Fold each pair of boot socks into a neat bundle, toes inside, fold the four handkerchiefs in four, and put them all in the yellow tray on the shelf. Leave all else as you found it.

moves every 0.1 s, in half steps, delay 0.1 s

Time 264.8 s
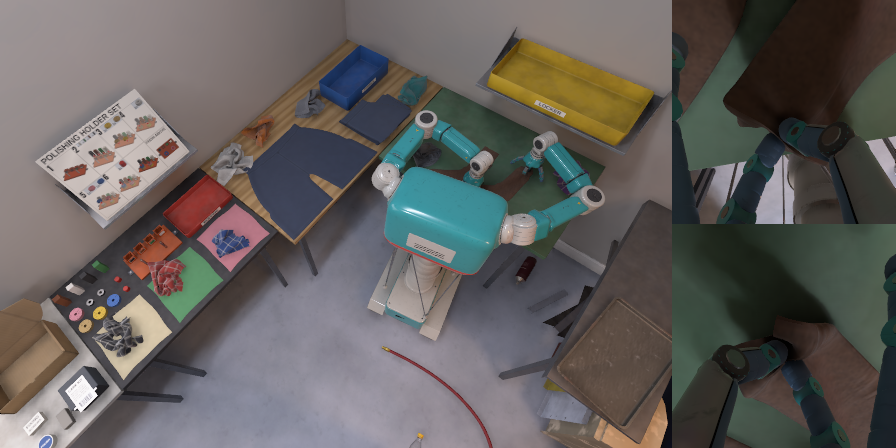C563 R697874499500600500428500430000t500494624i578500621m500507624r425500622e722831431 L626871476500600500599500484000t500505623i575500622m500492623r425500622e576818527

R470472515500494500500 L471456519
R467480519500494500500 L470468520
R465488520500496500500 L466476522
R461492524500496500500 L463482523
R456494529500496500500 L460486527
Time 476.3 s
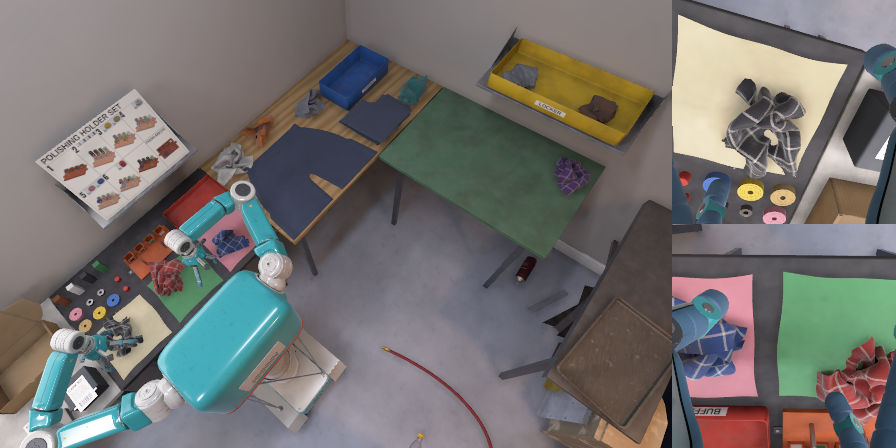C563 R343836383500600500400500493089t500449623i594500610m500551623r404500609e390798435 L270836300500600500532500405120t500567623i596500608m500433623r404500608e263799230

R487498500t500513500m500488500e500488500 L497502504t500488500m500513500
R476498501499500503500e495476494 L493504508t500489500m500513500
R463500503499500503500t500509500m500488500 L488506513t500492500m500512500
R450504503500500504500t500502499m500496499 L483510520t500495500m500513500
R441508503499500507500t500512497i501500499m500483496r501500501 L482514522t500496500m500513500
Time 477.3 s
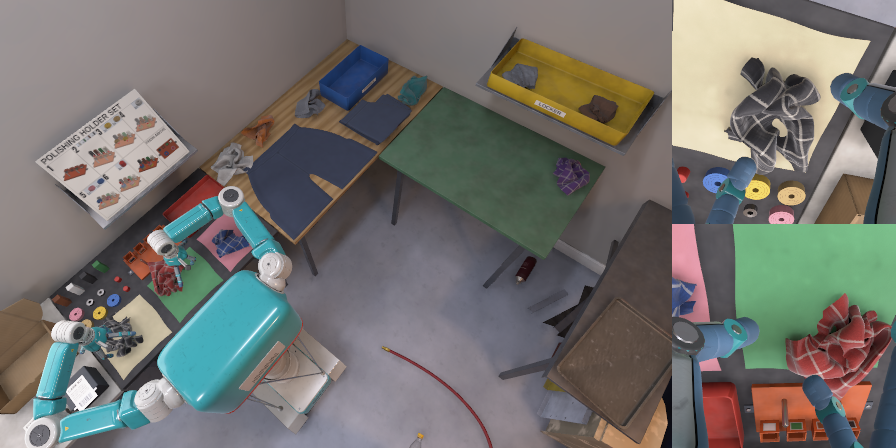C563 R319840385493600500400493493046t500469622i593500611m500529622r406500610e380798429 L263842309500600500532500405067t500544623i596500608m500464623r404500608e260804238

R445522503499500507500r498500498 L487524518t500498500m500505499
R448524504499500507500m500501501 L488524515t500490498i497500503m500518495r503500503
R452524502499500507500r497500497 L488526513t500497500i500500501m500501500r500500501
R454526503501502506500 L488526513500498500500t500489498i498500502m500512497r502500502
R454526503501500506500 L489526514t500500501i501500499m500492502r499500499
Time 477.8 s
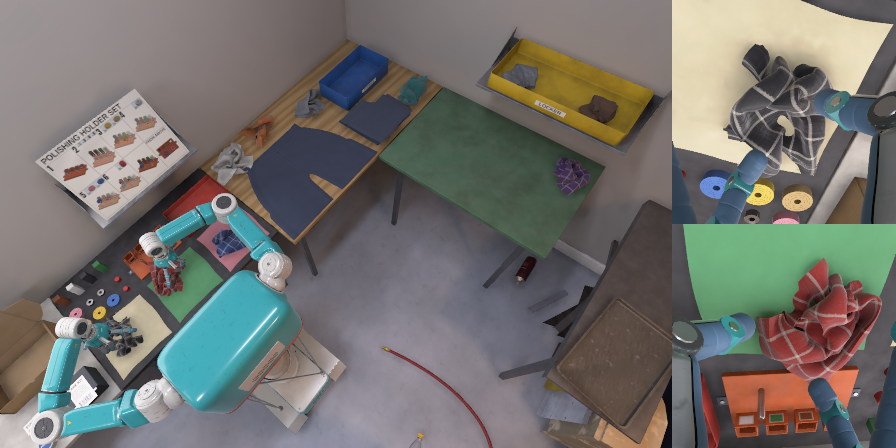C563 R305847386487599499401487493052t500468623i593500611m500533623r406500610e373802424 L259850314500600500533500405046t500533623i596500609m500474621r404500609e259808242

R455526505500500509500r498500498 L490528512t500501501
R457528504499500507500 L494528510
R461530502500500504500 L496530509m500496501
R463534503 L495532507
R464538505 L495534507
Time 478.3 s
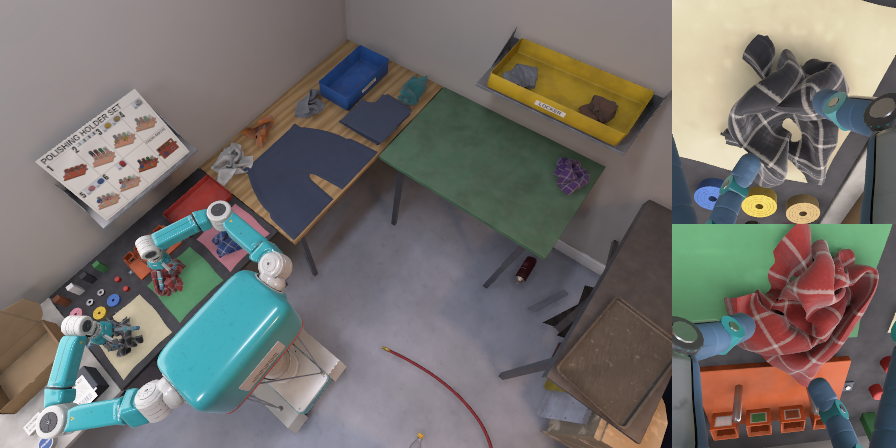C563 R293855387483598499402483493052t500467623i593500611m500533623r406500611e368807419 L256858317500600500533500406051t500532623i595500610m500468623r405500610e259812245

R468542503 L496534506
R474540502 L497530504
R480532501 L498524501
R489520501 L501516502
R494510501 L502510499
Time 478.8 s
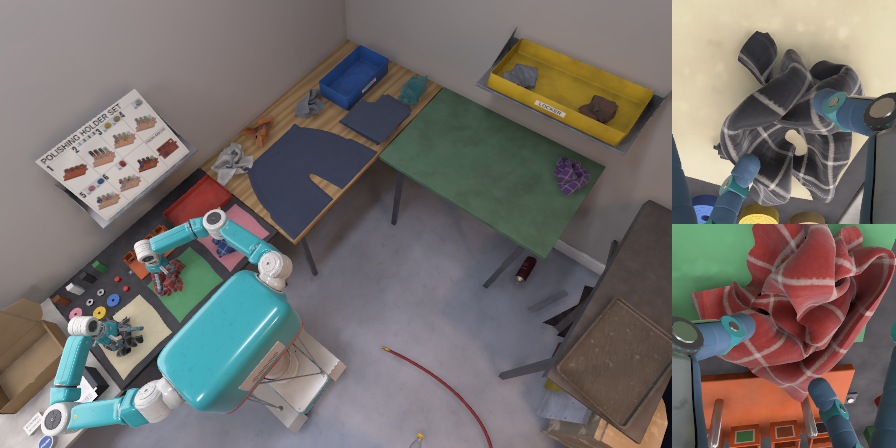C563 R285866388483599499402483494052t500467623i593500611m500533623r406500611e363813413 L255866318500600500533500406052t500533623i595500610m500467623r405500610e259817247

R497504499
hold
hold
hold
L502498499500498500500
L503498501500494500500
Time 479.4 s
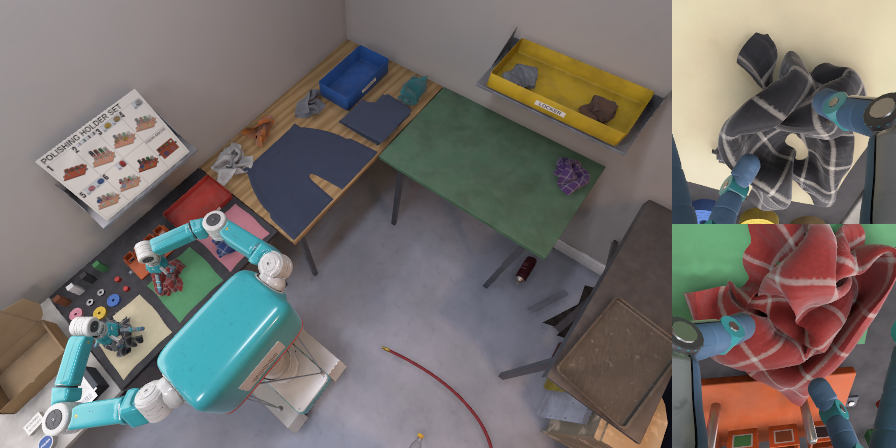C563 R284867388483598499402483494052t500467623i593500611m500533623r406500611e362814412 L255867318500600500533500406052t500533623i595500610m500467623r405500610e259817246

R501496497 L501498502500486500500
L501496502500480500500
R502496495 L501496502500474500500
R502496495 L502498504500468500500
R501498493 L502498504501464502500
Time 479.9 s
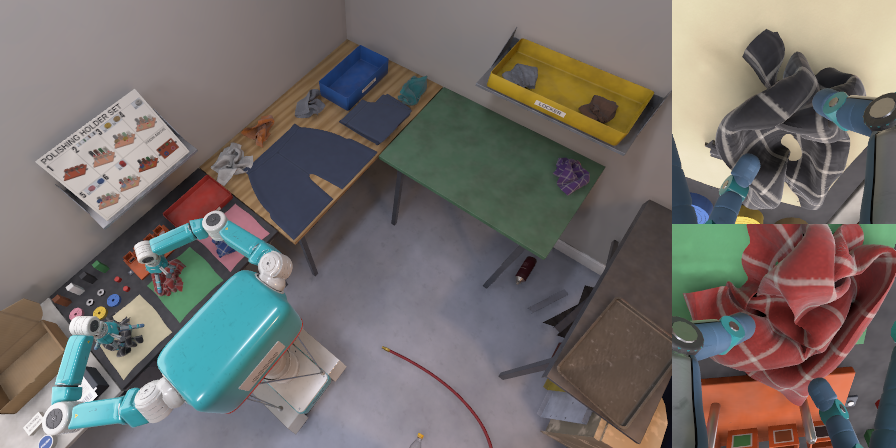C563 R284867388483598499402483494052t500467623i593500611m500533623r406500611e362814412 L255868319501600500547500411052t500533623i595500610m500467623r405500610e259818247

R501498493 L502498504501464502500
R502498490 L504498503500464500500
R502498490 L504498503500464500500
R500498491 L502500504500464500500
R500500491 L501500502500464500500
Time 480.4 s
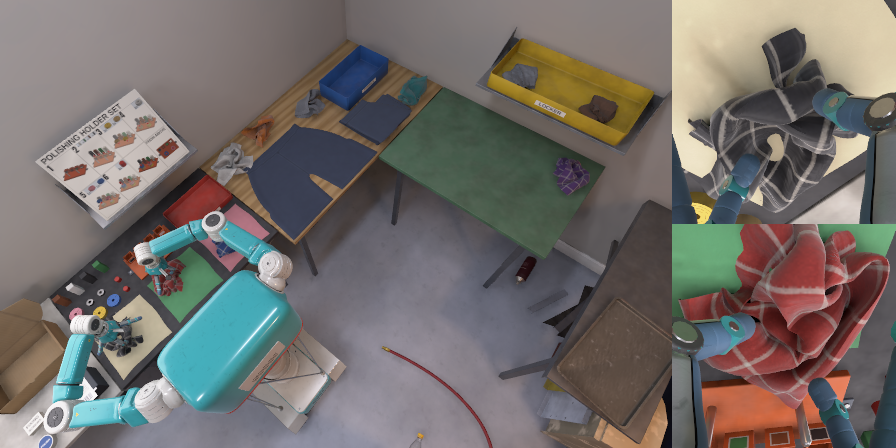C563 R284867386483598499402483494052t500467623i593500611m500533623r406500611e362814412 L255868320501600500571500430052t500533623i595500610m500467623r405500610e259819248

R500500491 L501500502498464501500
R502500490 L502500504499464503500
R501500488 L502500504501464502500
R499500489 L501500502500464500500
R499504489 L501504502500464500500
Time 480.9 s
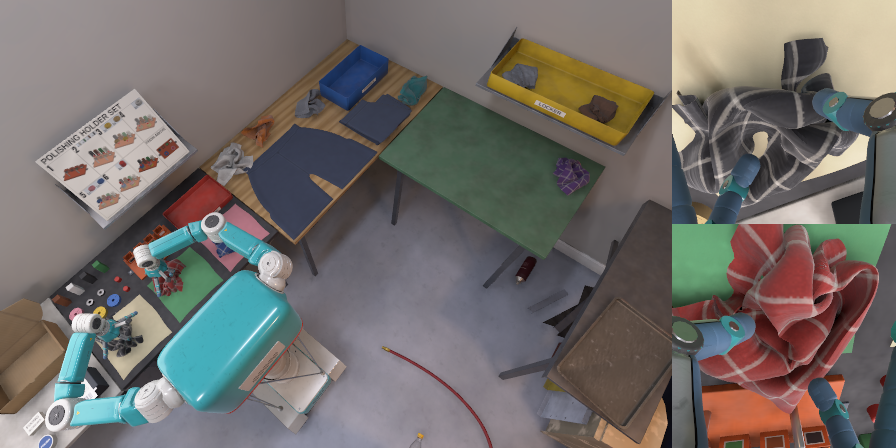C563 R284868384483598499402483494052t500467623i593500611m500533623r406500611e361814410 L255869321500600500592500460052t500533623i595500610m500467623r405500610e259820249

R498508487 L502508504501464502500
R500516487 L502514504501464502500
R500522487 L501518502500466500500
R501526493 L502524499500476500500
R501528497 L502528499
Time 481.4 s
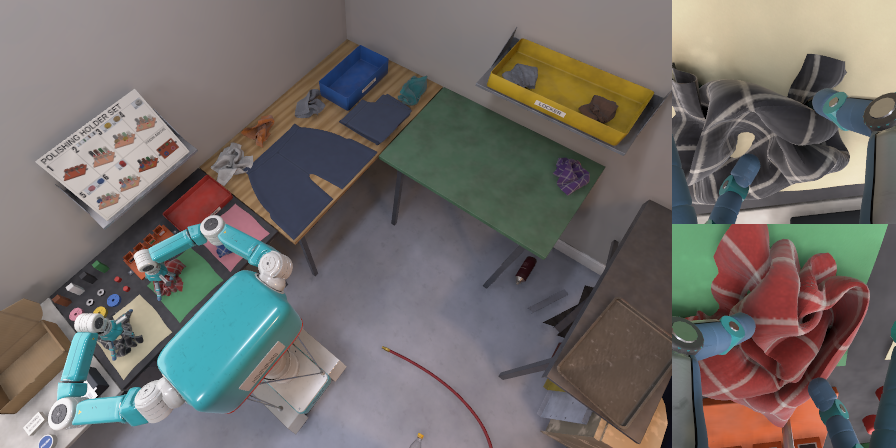C563 R284871381483598499402483493052t500467623i593500611m500533623r406500611e360817408 L255871322500600500599500490052t500533623i595500610m500467623r405500610e259822250

R499528498 L502526499500498500500
R501524497 L502524499
R502516499 L502518499
R502510499 L502510499
hold
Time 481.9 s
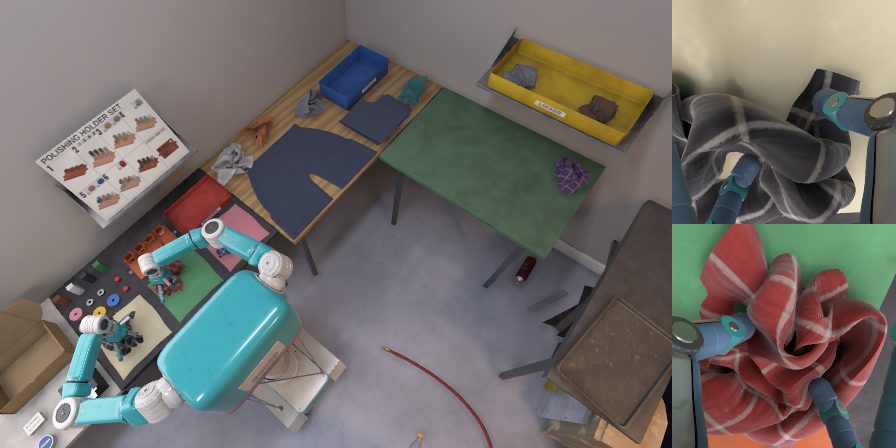C563 R283879380483598499402483494052t500468623i593500611m500533623r406500611e360821407 L255879322500600500600500498052t500533623i595500610m500467623r405500610e260826250

hold
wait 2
Rt500504500m500495500 Lt500495500m500504500r499500499
Rt500505500 Lm500505500
Rt500505500m500495500 Lt500494500m500505500
Rt500505500m500494500 Lt500494500m500505500
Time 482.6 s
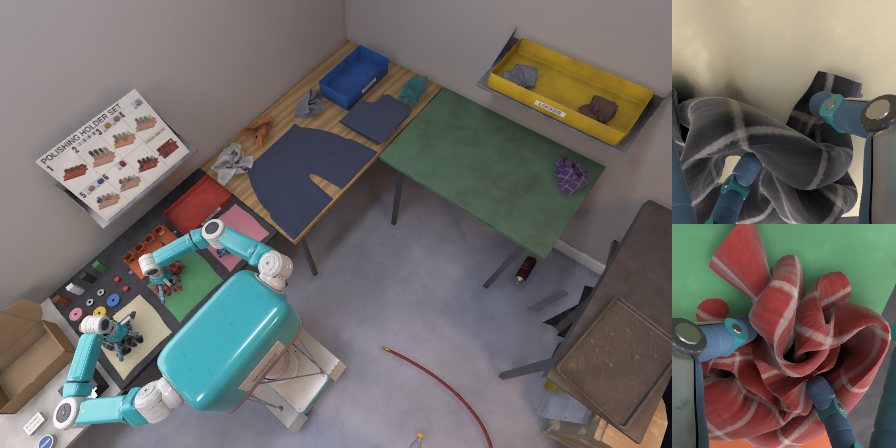C563 R283880380483598499402483494048t500470623i593500611m500531623r406500611e360821407 L255880322500600500600500498048t500530623i595500610m500469623r405500610e260826250

Rt500505500m500495500 Lt500495500m500505500
Rt500505500m500494500 Lt500495500m500505500
Rt500505500m500494500 Lt500495500m500505500
Rt500505500m500494500 Lt500495500m500505500
Rt500505500m500494500 Lt500495500m500505500
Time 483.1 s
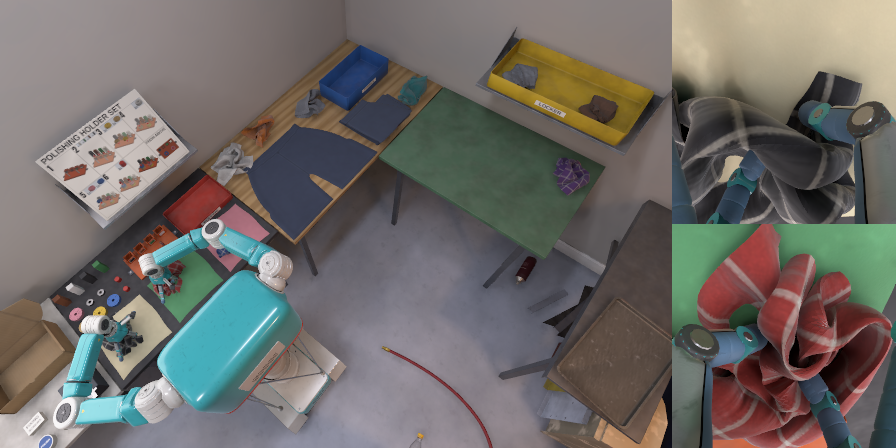C563 R283880380483598499402483494031t500478623i593500611m500522623r406500611e360821407 L255880322500600500600500498031t500521623i595500610m500477623r405500610e260826250

Rt500505500m500494500 Lt500495500m500505500
Rt500505500m500494500 Lt500495500m500505500
Rt500505500m500494499 Lt500495500m500506500
Rt500505500m500494499 Lt500495500m500506500
Rt500505500m500494500 Lt500495500m500506500
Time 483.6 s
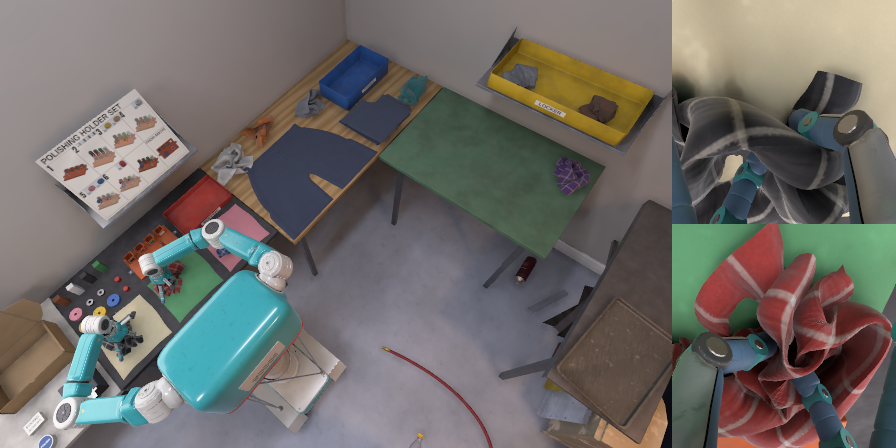C563 R283880380483598499402483494015t500486623i593500611m500514624r406500611e360821407 L255880322500600500600500498016t500513623i595500610m500484624r405500610e260826250

Rt500505500m500495500 Lt500494500m500506500
Rt500505500m500494500 Lt500494500m500506500
Rt500506499m500493499 Lt500494499m500506499
Rt500506499m500492500 Lt500494499m500507499
Rt500506499m500491500 Lt500494499m500508501
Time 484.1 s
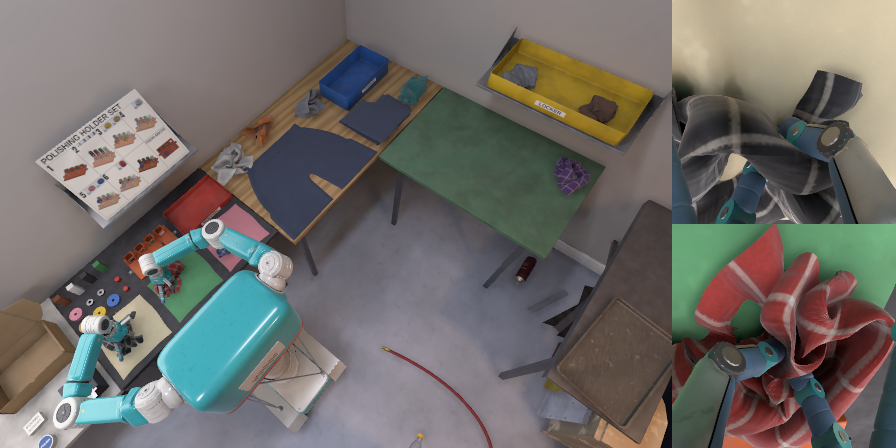C563 R283880380483598499402483494003t500492624i593500611m500508625r406500610e360821407 L255880322500600500600500498000t500505624i595500610m500491624r405500610e260826250

Rt500507499m500490499 Lt500494499m500509501
Rt500507496m500486494r498500498 Lt500491495i501500499m500514494
Rt500517488i501500499m500469482r501500500 Lt500481488i499500501m500529481r501500501
Rt500526480i498500501m500457468r503500502 Lt500472479i496500503m500541466r503500503
Rt500529478i496500503m500455463r505500504 Lt500470477i494500505m500544462r506500505
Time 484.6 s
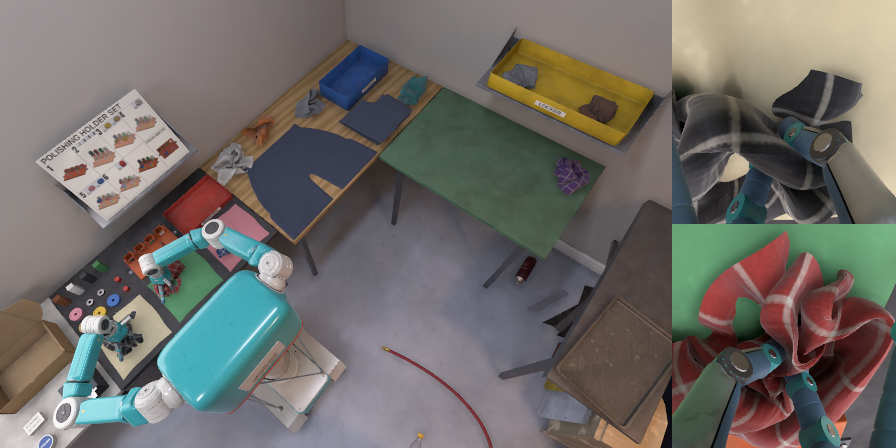C563 R283880380483598499402483494000t500493625i593500612m500506627r407500611e360821407 L255880322500600500600500498000t500504625i595500610m500492628r406500610e260826250

Ri496500503r504500503 Lt500471477i494500504r507500505
Ri497500502r503500502 Li495500504r506500504
Li494500504r504500503
Li494500504r506500504
Ri501500499r499500499 Li496500502r505500503
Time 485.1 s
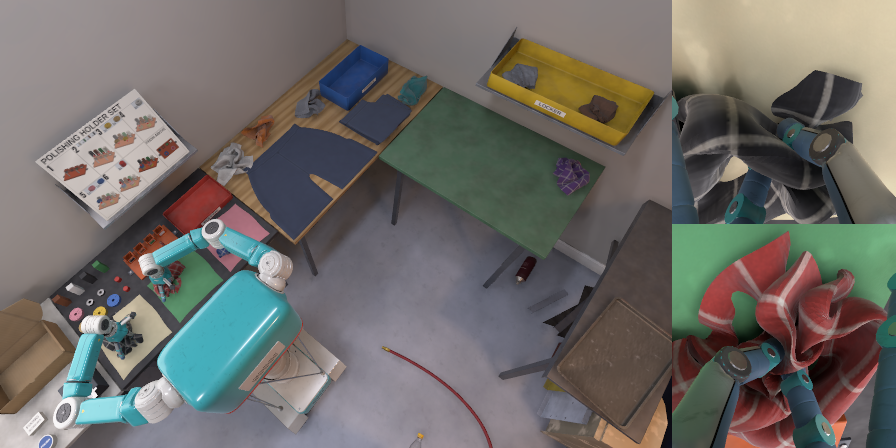C563 R283880380483598499402483494000t500492625i584500618m500504627r416500618e360821407 L255880322500600500600500498000t500504625i587500616m500492628r414500616e260826250

Li497500502r502500501
Li497500502r501500501
Rr497500498 Li496500502r502500501
Li499500501r502500501
Li499500500r500500499
Lr501500500
Li501500499r502500501
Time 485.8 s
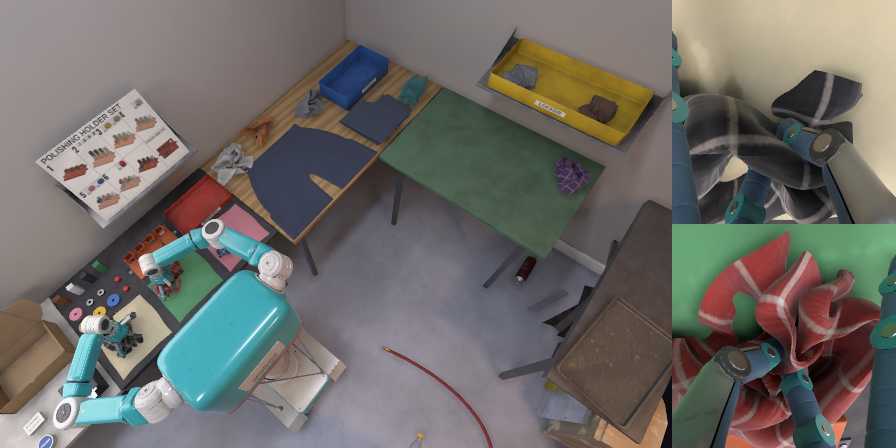C563 R283880380483598499402483494000t500492625i581500620m500504627r418500620e360821407 L255880322500600500600500498000t500504625i580500620m500492628r419500620e260826250

Li499500501r505500502
Li497500501r504500502
Li498500501r503500501
Lr502500501
Li499500500
hold
hold
Li498500501
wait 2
R502492499 L501492497
R500486500 L499486498
R500476500 L497476499
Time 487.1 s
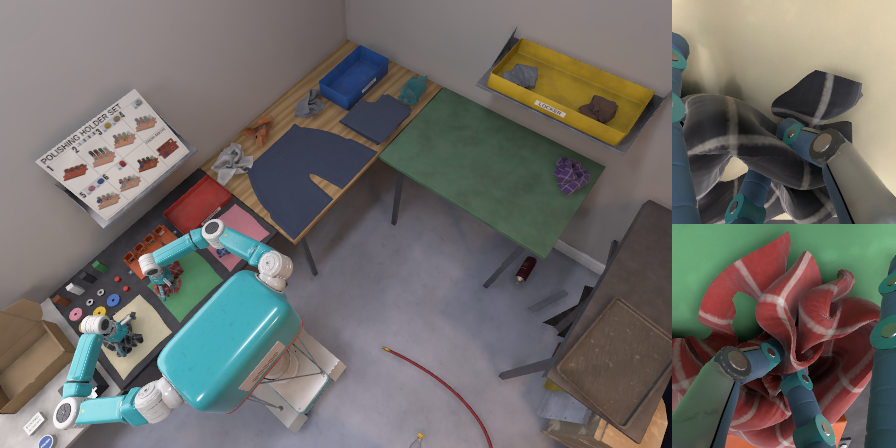C563 R283880380483598499402483494000t500492625i581500620m500504627r418500619e360821407 L255880322500600500600500498000t500504625i575500622m500492628r425500622e260826250

R501466502 L496466502
R501456502 L495454503
R501448502 L492446502501498502500
R499442503501498502500 L491442500
R500444504 L492444502500500500500
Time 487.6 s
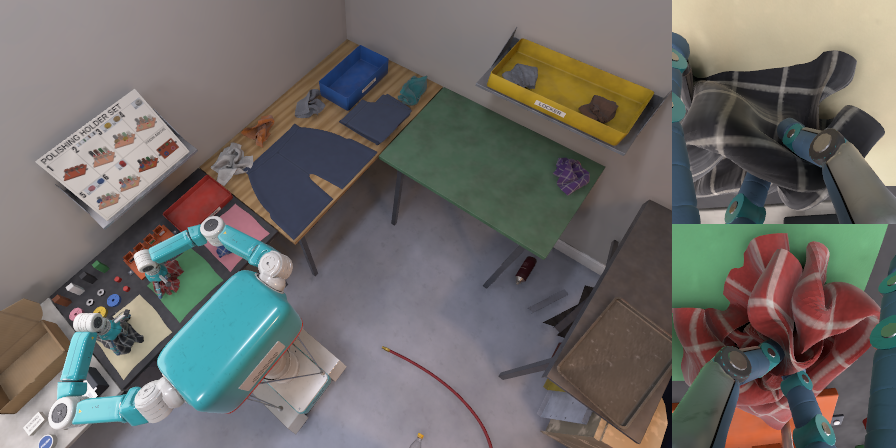C563 R283870381483598499402483494000t500492625i581500620m500504627r418500619e360816408 L253870323500600500600500498000t500504625i575500622m500492628r425500622e259821251

R500450504 L493452504
R500462504 L495462503
R501472502 L496472500
R503482501 L497482499
L500490500
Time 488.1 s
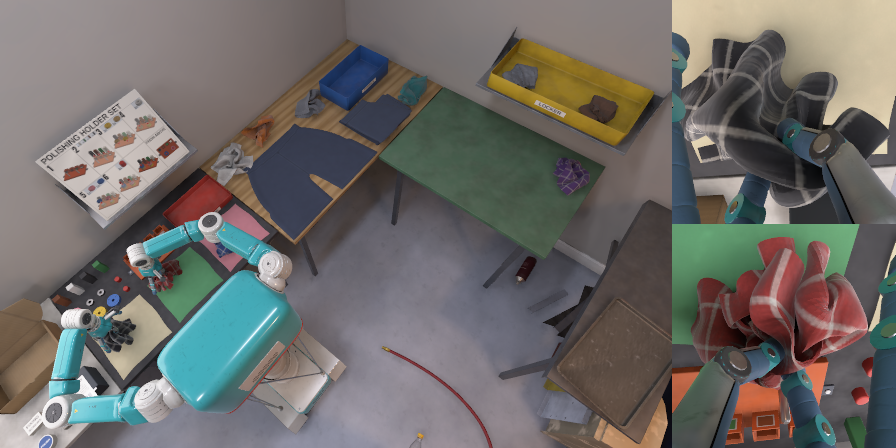C563 R283859382482598499402482493000t500492625i581500620m500504627r417500619e360811409 L251859323500600500600500498000t500504625i575500622m500492628r425500622e258816252

R500496500
hold
hold
hold
hold
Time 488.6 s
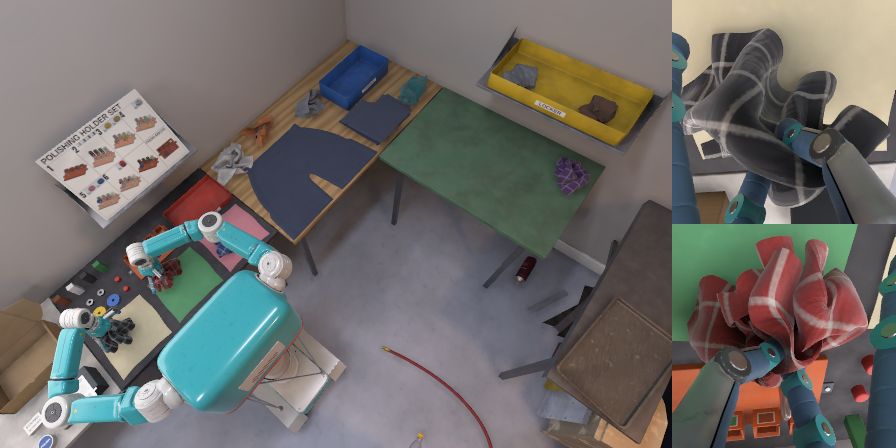C563 R283858382482598499402482493000t500492625i581500620m500504627r417500619e360810409 L251858323500600500600500498000t500504625i575500622m500492628r425500622e258815252

hold
hold
hold
hold
R502492499 L502492499
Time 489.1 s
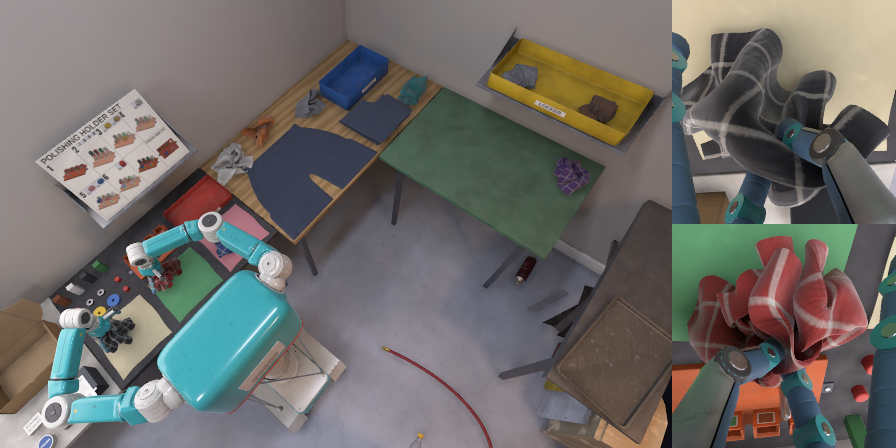C563 R283858382482598499402482493000t500492625i581500620m500504627r417500619e360810409 L251858323500600500600500498000t500504625i575500622m500492628r425500622e258816252

R502484499e498486501 L502482499500502500500
R504470498 L500468500500504500500
R504458498 L500456500500506500500
R504446498 L500442500500508500500e497458504
R505440497499502498500 L502434499500510500500e498448501
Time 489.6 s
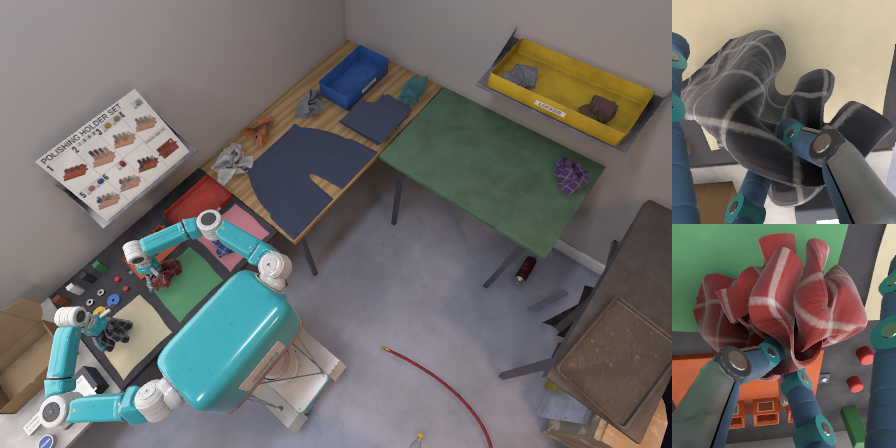C563 R283852382482598499402482493000t500492625i581500620m500504627r417500619e360807410 L251851324500600500600500494000t500504625i575500622m500492628r425500622e258813253

R505436497 L502430499500510500500e500442504
R505436497e497478495 L502432499500510500500e502446504
R508438498e501468497 L499434498500510500500e504444504
R508444498e504464498 L500438500500512500500e504454504
R506442499 L502438499500516500500e506454504
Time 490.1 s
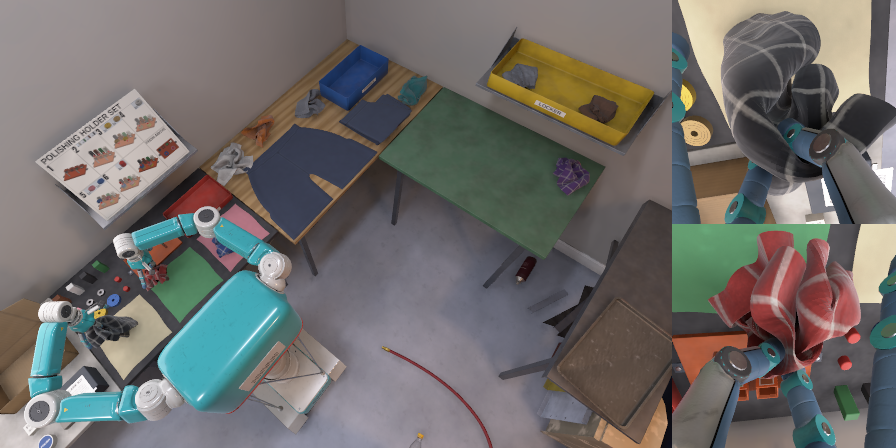C563 R284836382483598498402483494000t500492625i581500620m500504627r417500619e360799409 L251834324500600500599500485000t500504625i575500622m500492628r425500622e258799254

R508450498500502500500 L504444498500518500500e507458501
R510448497500504500500 L504444498500524500500e508458503
R510448497500504500500 L506444499500528500500e510458502
R513450498500504500500 L508446498500530500500e512456501
R513450500500504500500 L510448497500530500500e512460501
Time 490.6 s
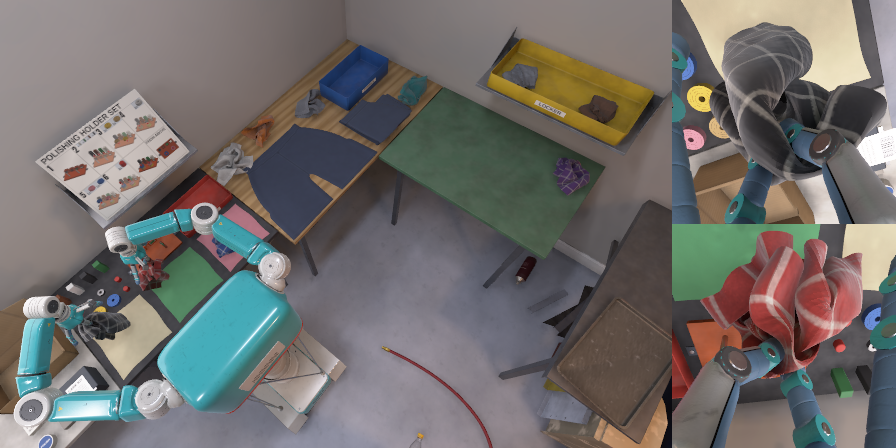C563 R286824381483599499402483495000t500492625i581500620m500504627r417500619e360790408 L252821324500600500594500467000t500503625i575500622m500492628r425500622e260787255

R513450500500504500500 L514448497500530500500e508472503
R513454500500504500500 L516452496500530500500e509472504
R515458499500504500500 L517454498500530500500e512468501
R516462501500504500500 L519456497500530500500e513466500
R518466500 L521462496499530498500e513470498
